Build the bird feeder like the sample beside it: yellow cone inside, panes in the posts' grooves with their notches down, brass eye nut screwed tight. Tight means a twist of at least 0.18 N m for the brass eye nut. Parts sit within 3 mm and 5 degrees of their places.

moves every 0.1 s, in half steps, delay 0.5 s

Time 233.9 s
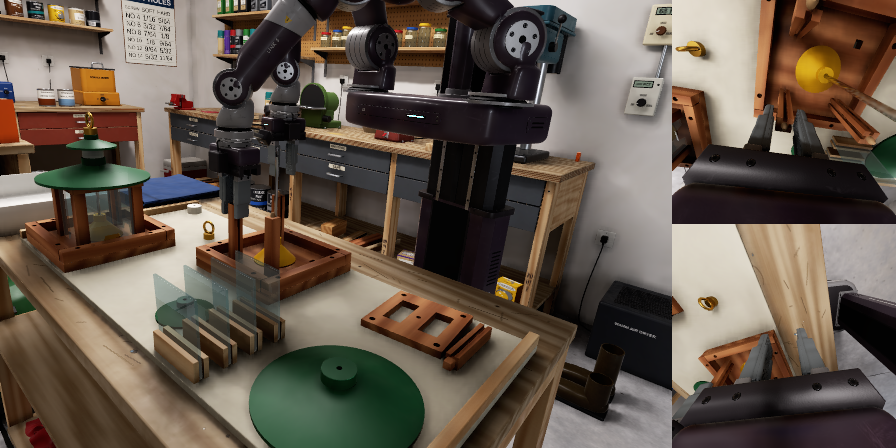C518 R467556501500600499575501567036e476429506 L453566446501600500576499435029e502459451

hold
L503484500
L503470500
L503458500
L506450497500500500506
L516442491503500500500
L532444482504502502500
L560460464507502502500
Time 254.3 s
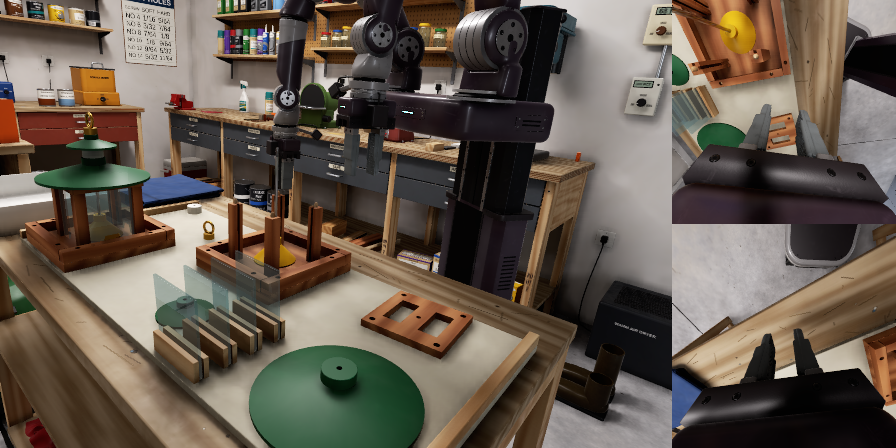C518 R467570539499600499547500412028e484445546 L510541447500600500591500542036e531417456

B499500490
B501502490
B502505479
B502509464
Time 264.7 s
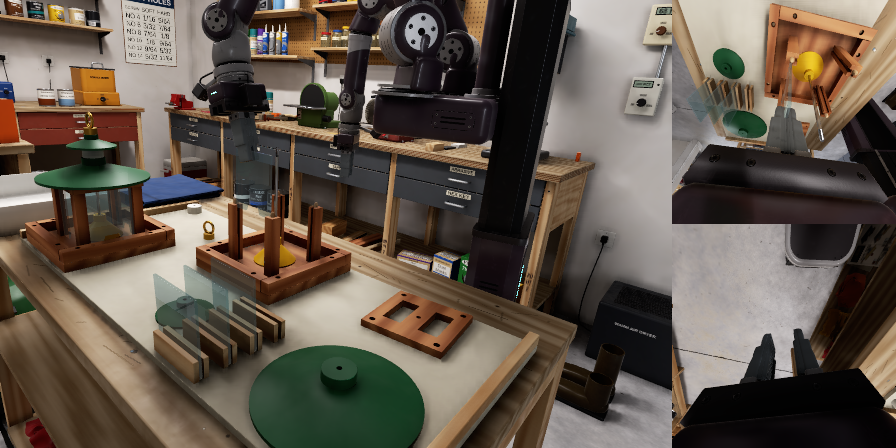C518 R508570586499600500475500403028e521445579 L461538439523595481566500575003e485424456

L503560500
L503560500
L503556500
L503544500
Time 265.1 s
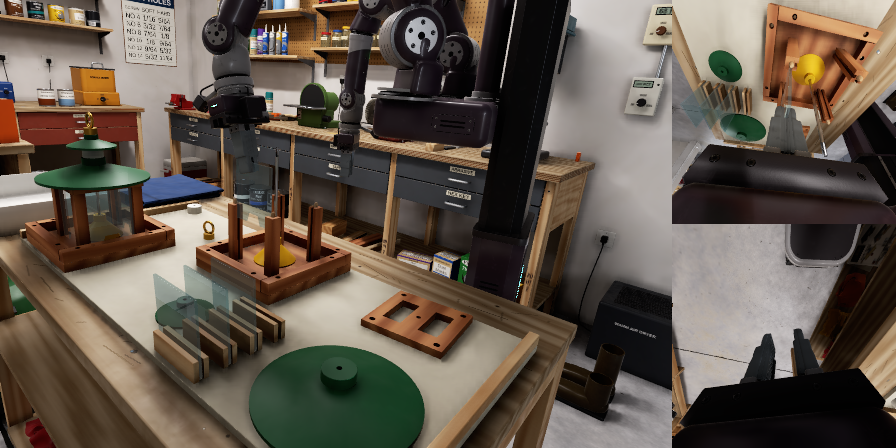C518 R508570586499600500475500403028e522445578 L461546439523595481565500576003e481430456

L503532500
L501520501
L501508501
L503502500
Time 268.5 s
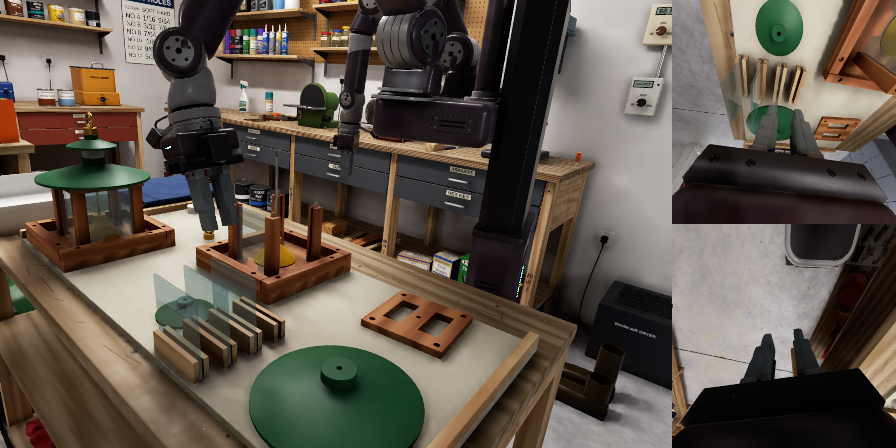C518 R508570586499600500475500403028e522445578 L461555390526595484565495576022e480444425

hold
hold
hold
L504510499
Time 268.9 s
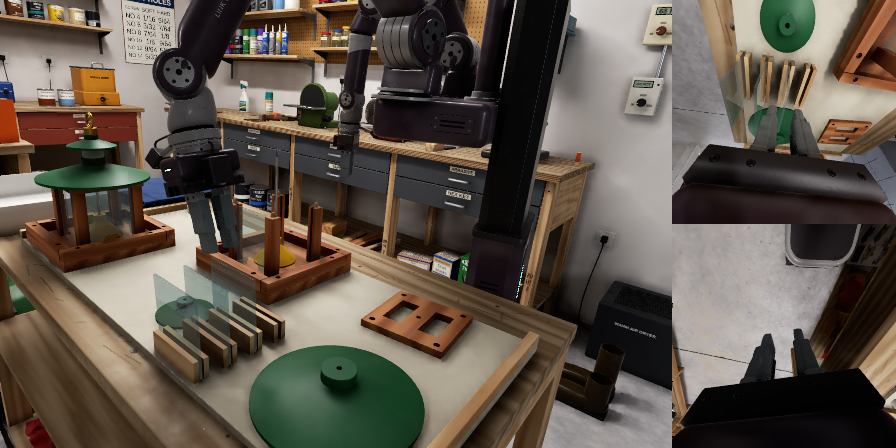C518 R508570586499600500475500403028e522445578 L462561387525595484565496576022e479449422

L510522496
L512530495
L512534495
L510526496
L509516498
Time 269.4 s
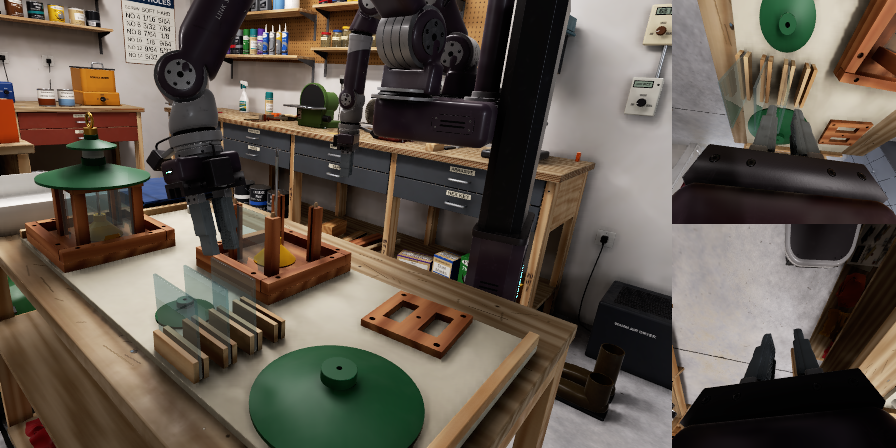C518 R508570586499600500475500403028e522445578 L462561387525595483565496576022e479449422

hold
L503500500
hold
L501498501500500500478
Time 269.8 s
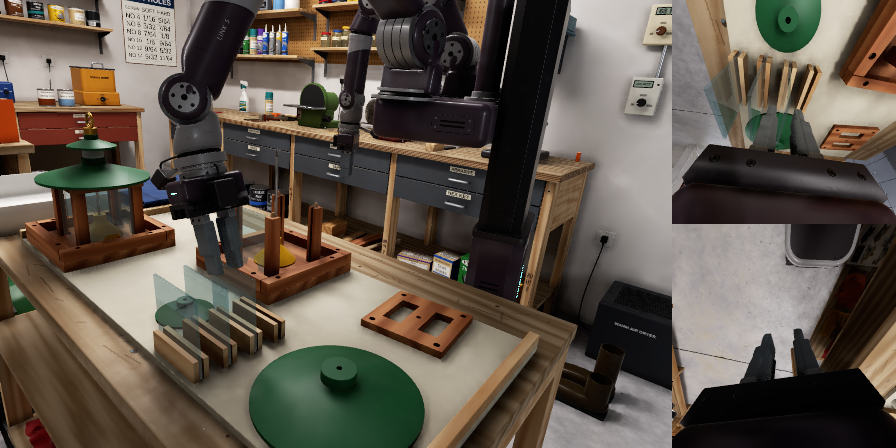C518 R508570586499600500475500403028e522445578 L464569386525595484565496576022e479456420

hold
hold
hold
hold
hold
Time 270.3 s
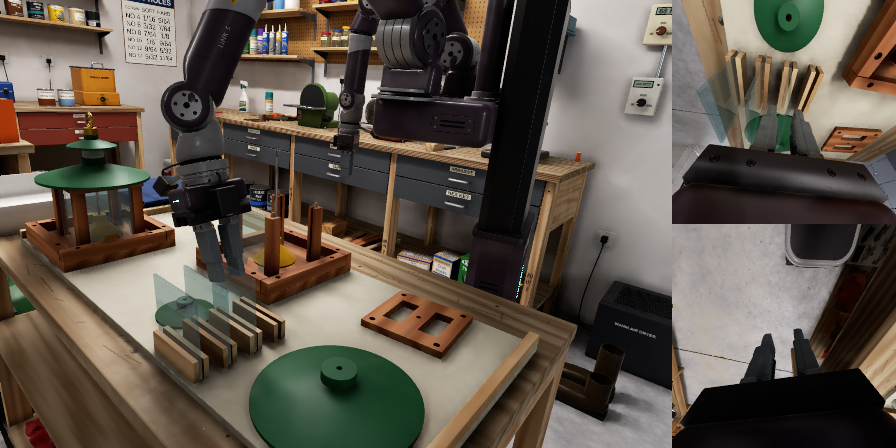C518 R508570586499600500475500403028e522445578 L464570385525595483565496576022e479456419

L500486503
L497474506
L494462508
L490450509500502500500
L488438516501510501500
L487430528504520502500
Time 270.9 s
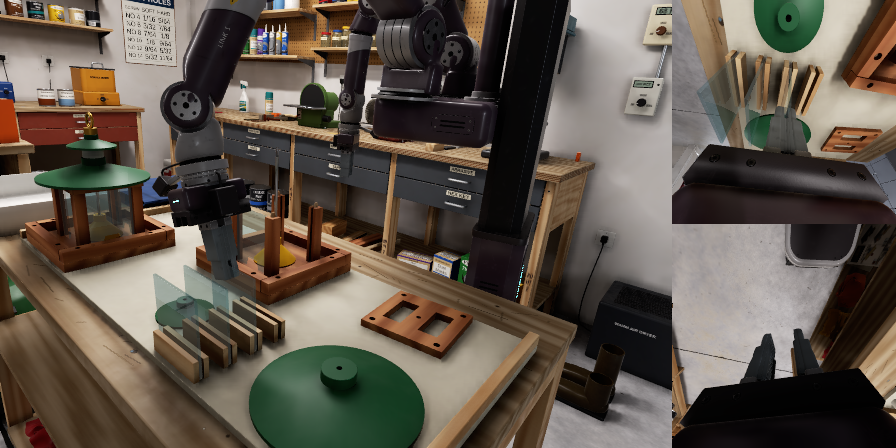C518 R508570586499600500475500403028e522445578 L464570385525595484565496576003e479456420

L492424553508538503500
L494420579510554505500
L500428595508564506500
L507440602508570506500
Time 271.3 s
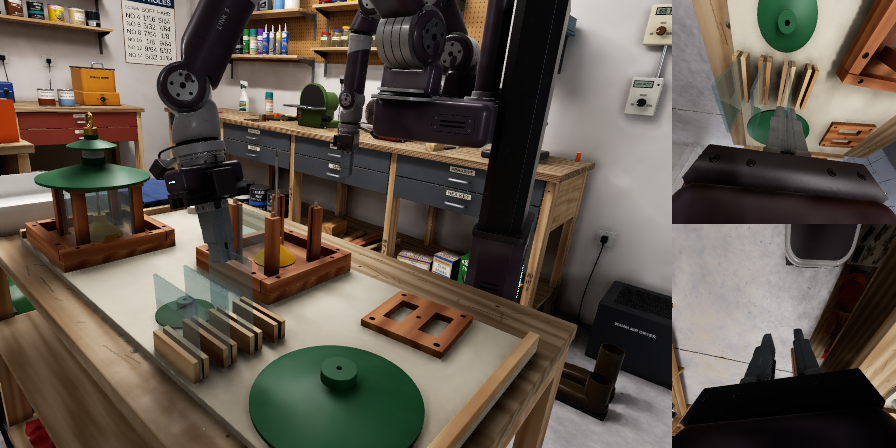C518 R508570586499600500475500403028e522445578 L462561387525595483567496574003e480447423

L510450602507574505500
L510456600504574504500
L510456600500574506500
L510454602498574504500
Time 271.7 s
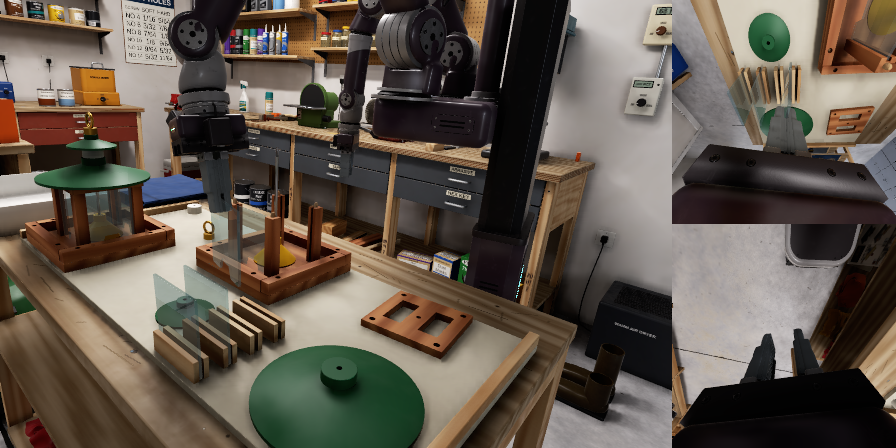C518 R508570586499600500475500403028e522445578 L459545400515597481587496549003e486430436

L511454604496570504500
L510458602494564503500
L510468597494552503500
L510482588496540501500
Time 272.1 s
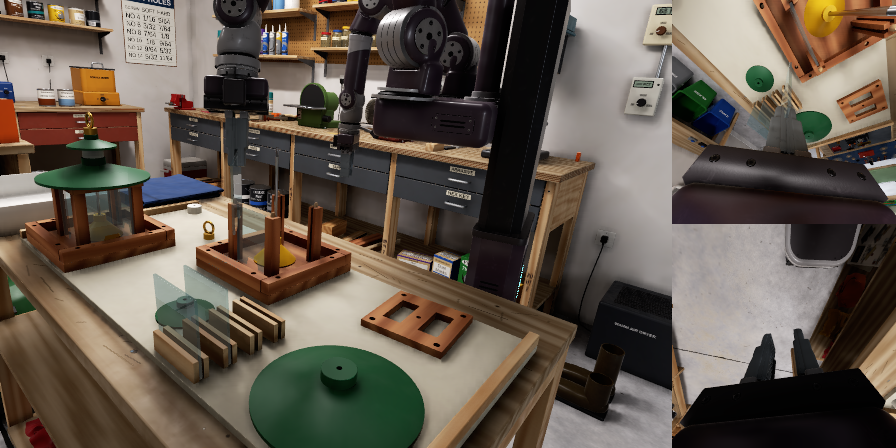C518 R508570586499600500475500403028e522445578 L461534422500598479600500496003e498418451

L508506571497526500500
L506530554499516501500
L504542531
L504542516
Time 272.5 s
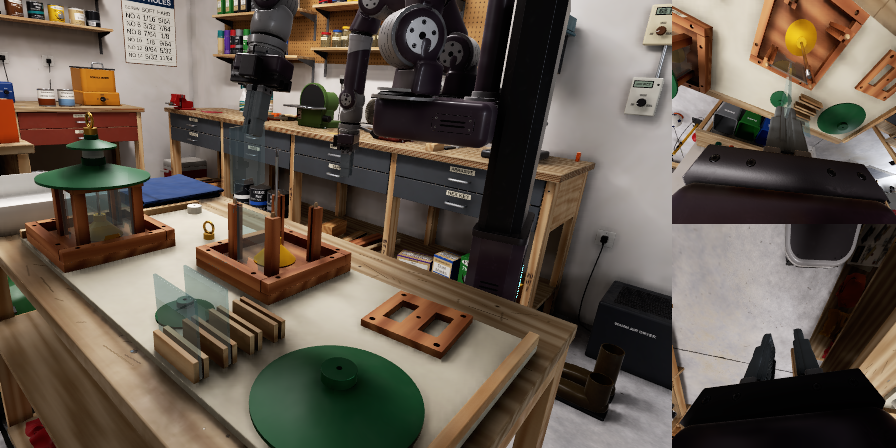C518 R508570586499600500475500403028e522445578 L462524444486596477586501449003e512411463

L503530506
L503516500
L504506499
L503502500
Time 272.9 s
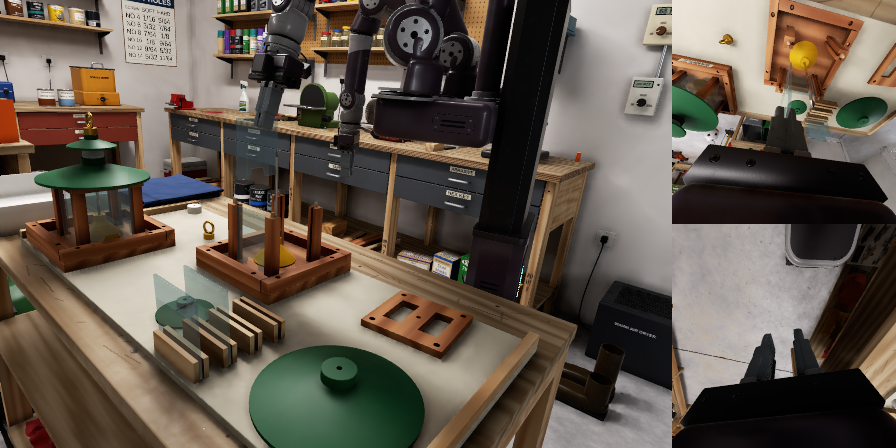C518 R508570586499600500475500403028e522445578 L464527458481595477576500435003e512414467

hold
L501498499
hold
hold
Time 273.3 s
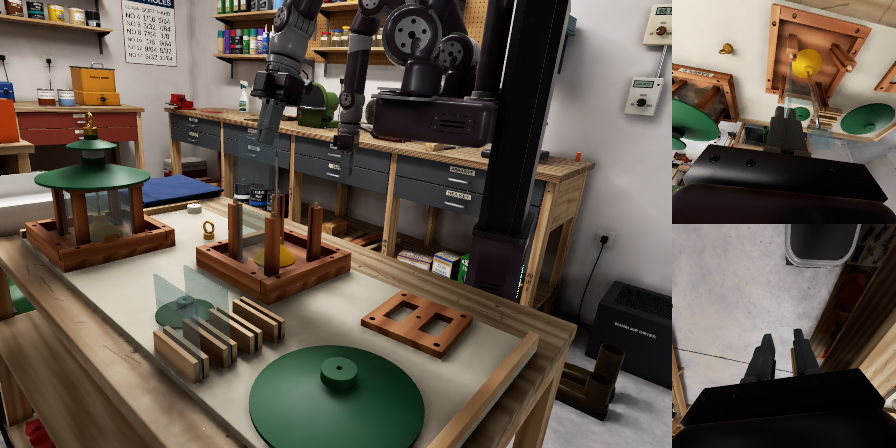C518 R508570586499600500475500403028e522445578 L464533459481596478576500434003e510417467

hold
L501500499
L499504499
L499508499
L501510499e487506501
L503510500e486504499
L503508500e489506499
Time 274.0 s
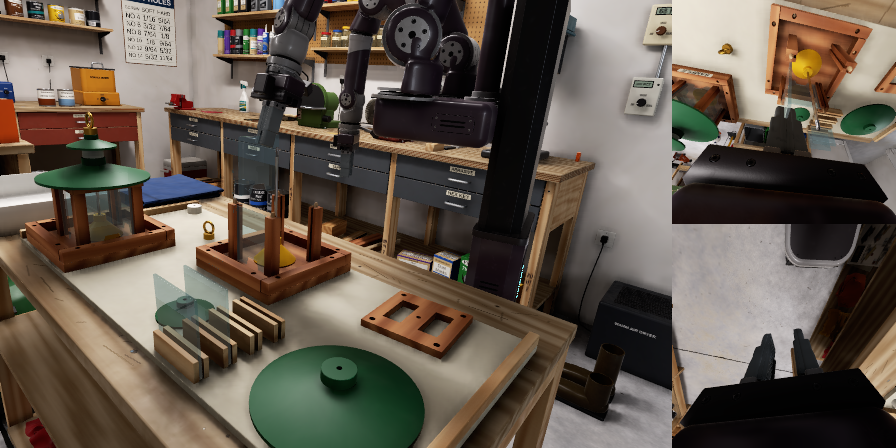C518 R508570586499600500475500403028e522445578 L464533459481596478576500434003e510418467

L501508499e492506500
L501506499e492506500
L503504500e494504500
Le497502500
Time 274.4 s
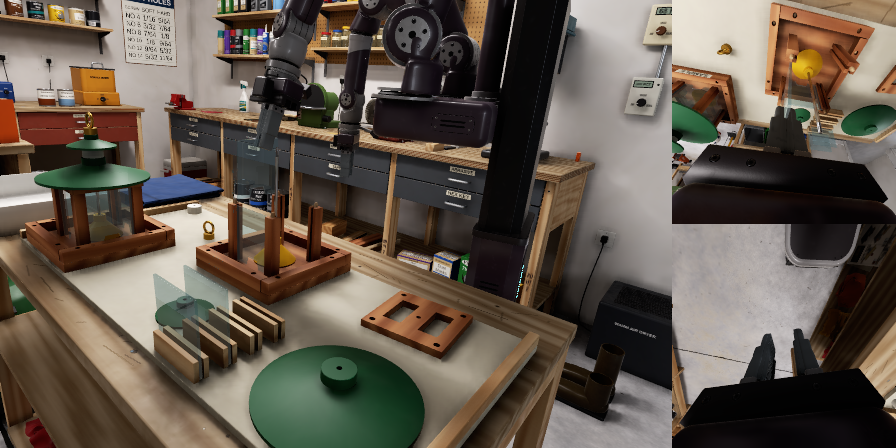C518 R508570586499600500475500403028e521445578 L464536459481596478576500435003e507419468

hold
hold
L501510499
L501522499
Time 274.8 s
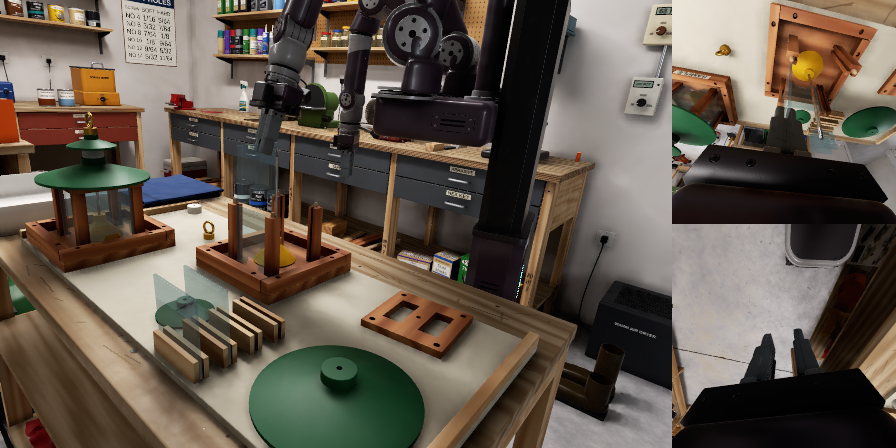C518 R508570586499600500475500403028e521445578 L464538459481596478576500434003e506420468

L503538500e479530503
Re500500500 L503552500e470540503
L501558499
L501558499
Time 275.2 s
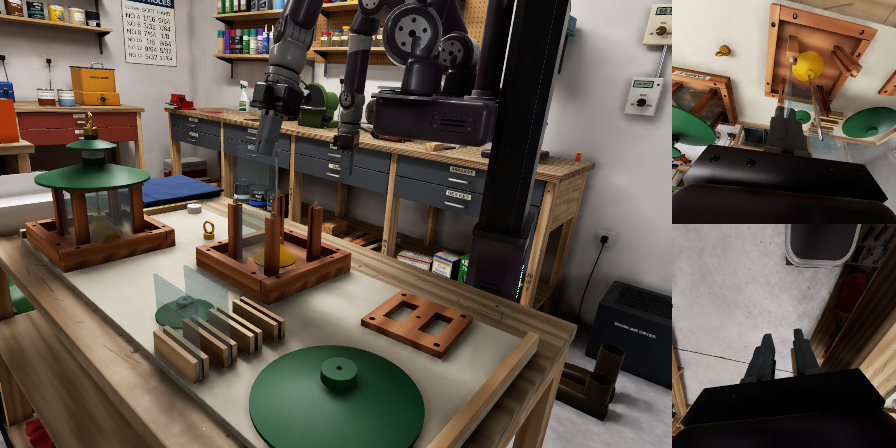C518 R508570586499600500475500403028e521445578 L464538459481596478576500434003e506420468

L503558500
L506556500
L503546500e477540502
Re497500503 L503534500e476526503
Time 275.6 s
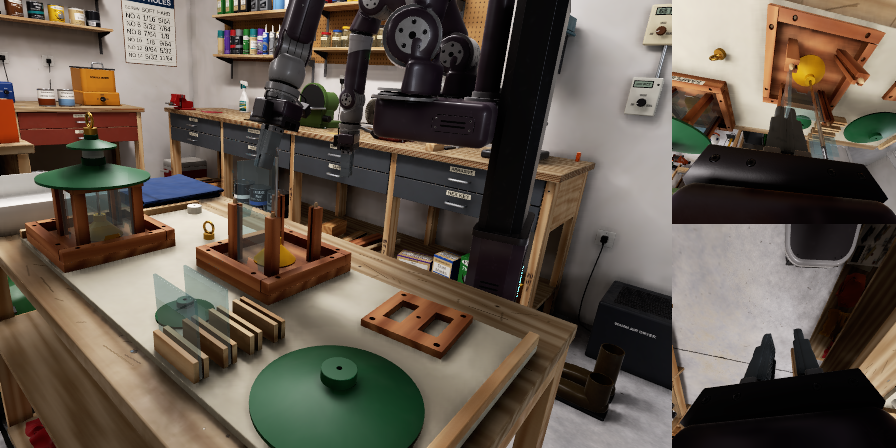C518 R508570586499600500475500403028e522445578 L464548459481596478576500435003e500429468

L500520500
L501508499
L504502499
hold
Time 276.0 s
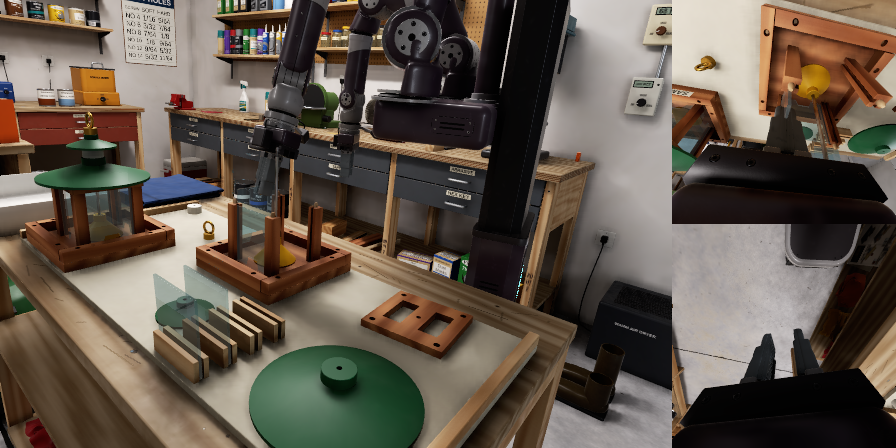C518 R508570586499600500475500403028e521445579 L464561459481596478576500435003e497441469

hold
hold
L500498500500500500512
hold
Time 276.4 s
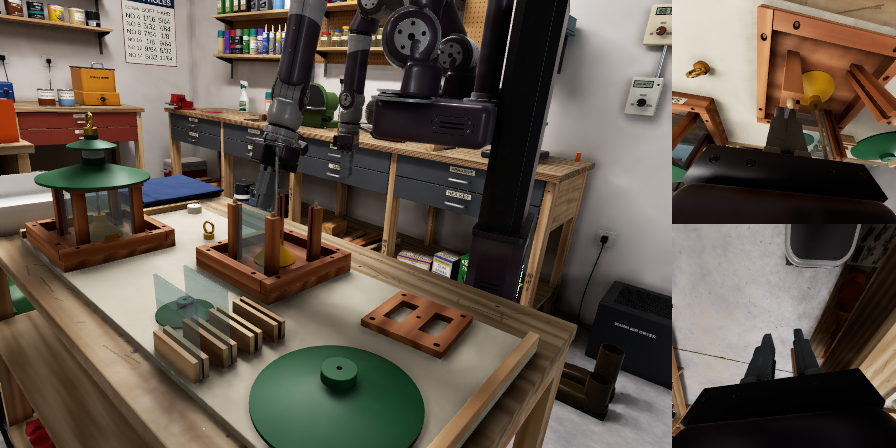C518 R508570586499600500475500403028e521445579 L464565459481596478576500435003e495443469

hold
hold
hold
hold
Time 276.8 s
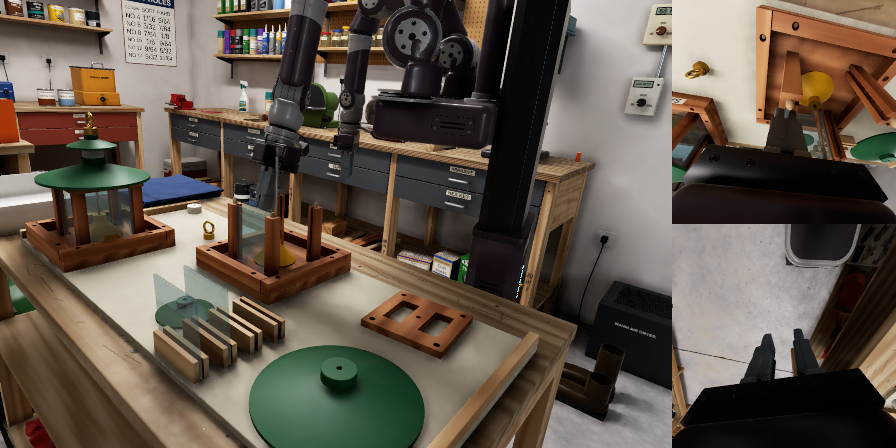C518 R508570586499600500475500403028e521445579 L464565459481596478576500435007e495443469

L506486503
L508470506
L510456508499502499500
L508446506496506498507
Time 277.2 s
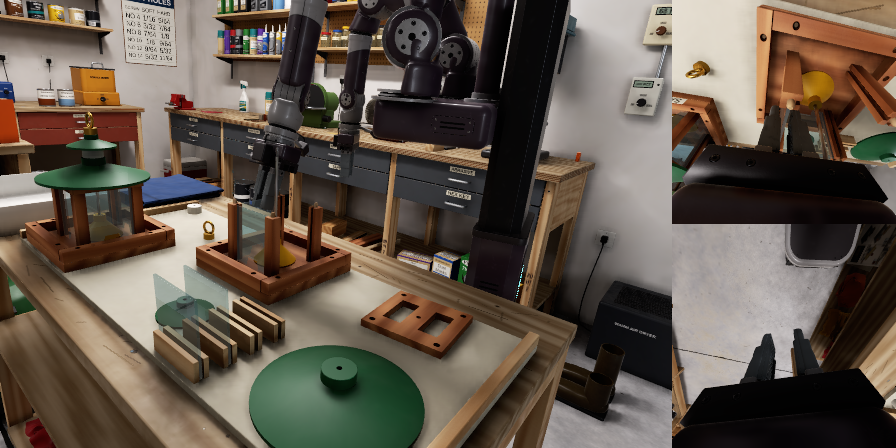C518 R508570586499600500475500403028e521445579 L464565459481596478576500435015e495443469

L500442492492512497500
L486442470486520494500
L466454439477532486500
L451474414471540477500
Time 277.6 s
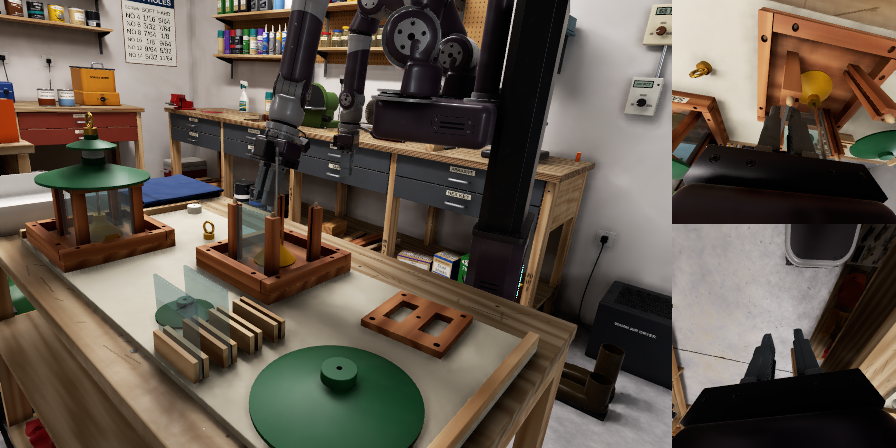C518 R508570586499600500475500403028e521445579 L465561460481596478575500434015e497438470

L445490398470548465500
L447500394472552455500
L456506396480554448500
L468508397490554444500
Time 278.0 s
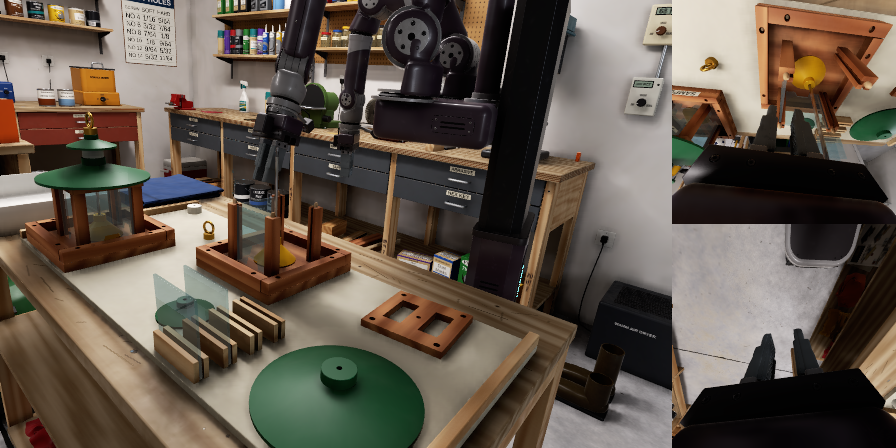C518 R508570586499600500475500403028e521445579 L463549456481594473566492426022e495428468

L482506397503554443500
L492506396515556445500
L502508395526556452500
L510510393534556458500
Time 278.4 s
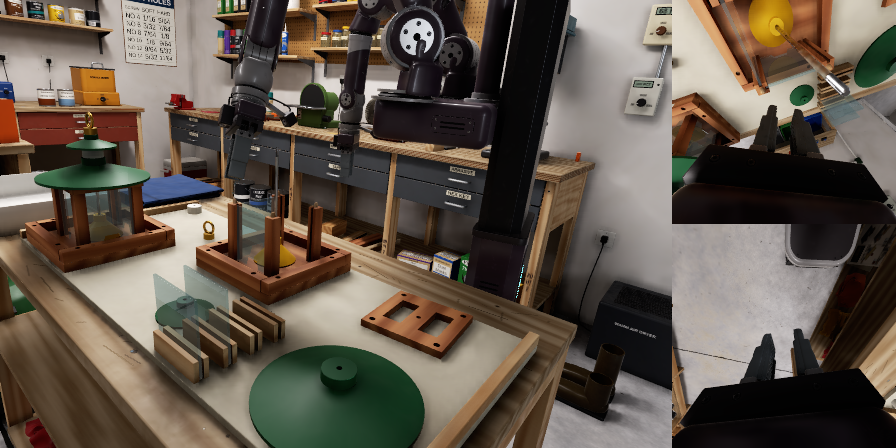C518 R507570586499600500475500403028e521445579 L451547435494591459529463412022e477429459

L519512390537554469500
L525514394535546479500
L524518405526534490500
L522522420516520496500
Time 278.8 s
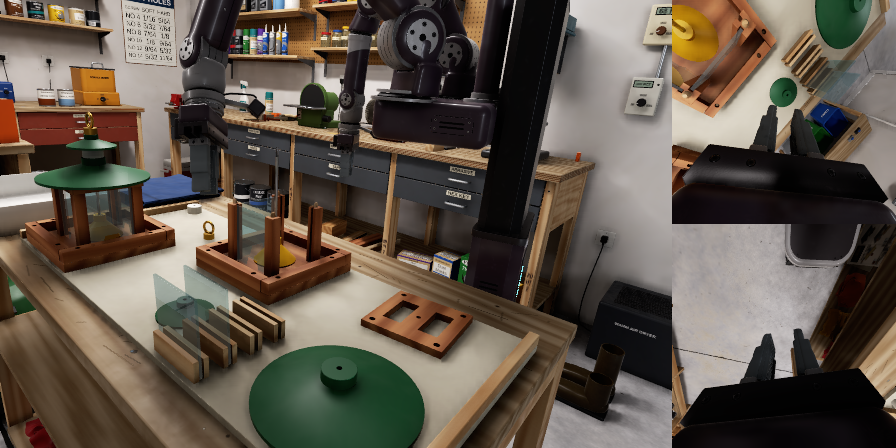C518 R508570586499600500475500403028e521445579 L447549413515592463475468409022e470436442

L519530444506510497500
L517534465
L514528482
L509518492
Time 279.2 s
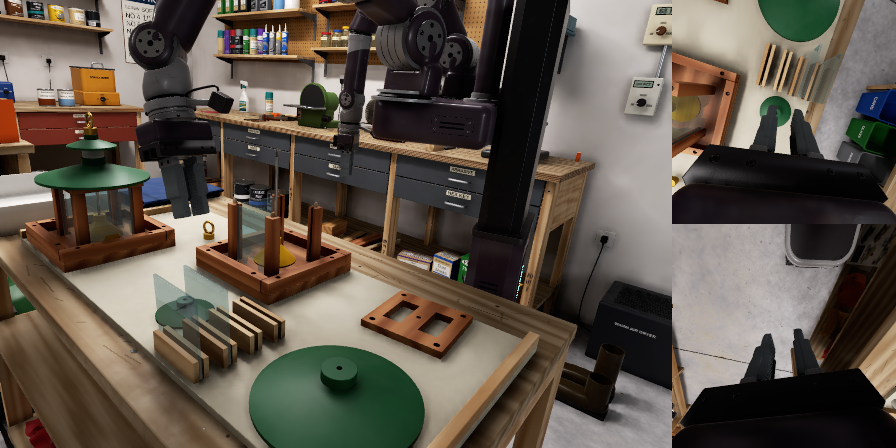C518 R508570586499600500475500403028e521445579 L450552390525595481440500420022e473444423

hold
L503500500
hold
hold
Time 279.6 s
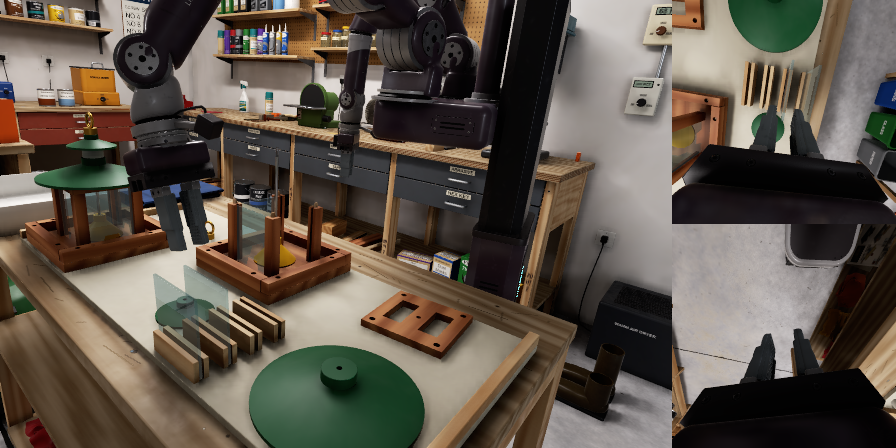C518 R508570586499600500475500403028e521445579 L454559379526595485435505425022e474451417

hold
L506508500499500501500
L510522499
L513532496
